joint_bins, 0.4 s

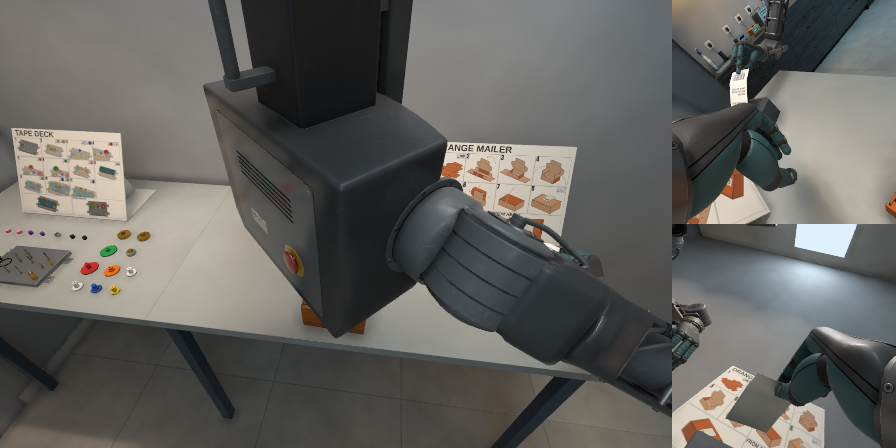R joints 55 57 -101 79 38 75 29, 497 -197 1024, 34 91 -25, 9 23 97, 0, tips 15 41 124, 17 51 126, 6 45 63, -10 43 56. L joints 7 40 -32 131 52 -73 -19, 354 91 977, 0 -1 -100, -35 94 -1, 21, tips 15 -29 124, 21 -64 125, 4 -65 125, -12 -65 122. Torso joints 463. Base. Camera -220 -348 1607, 43 62 -66, 81 -59 -2

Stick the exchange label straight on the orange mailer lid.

128 128 128 128 128 128 128 0 128 128 128 128 128 128 128 128 128 128 128 128 128 128 128 128 128 128 128 55 128 128 128 128 128 128 128 128 128 128 128 128 128 107 148 119
